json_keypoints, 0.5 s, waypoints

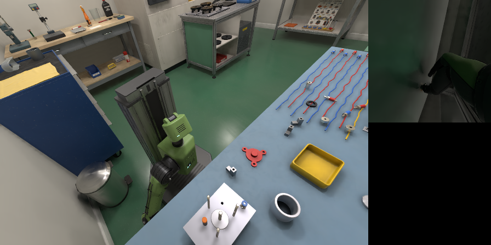R 470 -544 17, 51 -71 -49, 82 57 2, 17, tips 15 25 125, 15 70 126, 7 44 74, -10 40 66. Base. Camera 497 -315 1351, -53 46 -72, 75 65 -13
{"arm": {"points": [409.4, -459.4, 75.8, 454.9, -555.0, 16.4, 485.2, -534.0, 17.2], "thumb": [15.4, 25.0, 124.5], "index": [15.3, 70.0, 126.0], "middle": [6.6, 43.7, 73.9], "ring": [-10.2, 39.9, 66.0]}, "base": [0.0, 0.0, 0.000]}

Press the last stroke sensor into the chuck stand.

{"arm": {"points": [415.7, -469.9, 75.1, 458.0, -566.6, 15.0, 489.3, -546.4, 16.1], "thumb": [15.3, 25.1, 124.5], "index": [14.8, 70.6, 125.6], "middle": [6.5, 43.8, 73.9], "ring": [-10.3, 39.9, 66.1]}}
